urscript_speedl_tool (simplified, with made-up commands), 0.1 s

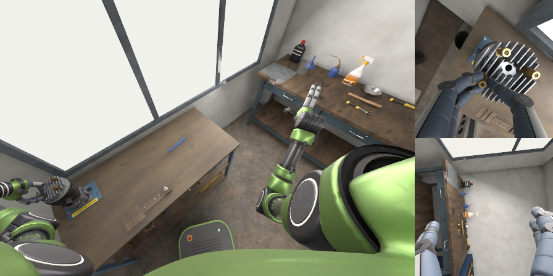R 488 493 563, 46 0 89, 0 -100 0, 126, tips 0 -87 139, 12 86 140, -12 85 140. L -824 757 181, -7 100 1, 30 1 95, 3, tips 0 12 145, 12 -9 146, -12 -7 146. Base. Camera 1029, 0 82 57, 100 0 0

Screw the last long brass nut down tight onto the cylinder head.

right: speedl(in_tool([0.000, 0.000, 0.000, 0.00, 0.00, 0.00]), a=5)
right: rq_move(1)
right: set_thumb([0.000, 0.000, 0.000])
right: set_index([0.000, 0.000, 0.000])
right: set_middle([0.000, 0.000, 0.000])
left: speedl(in_tool([-0.006, -0.002, -0.002, 0.10, 0.24, 2.00]), a=5)
left: rq_move(255)
left: set_thumb([0.000, 0.000, 0.000])
left: set_index([0.000, 0.000, 0.000])
left: set_middle([0.000, 0.000, 0.000])
set_base([0.000, 0.000, 0.00])
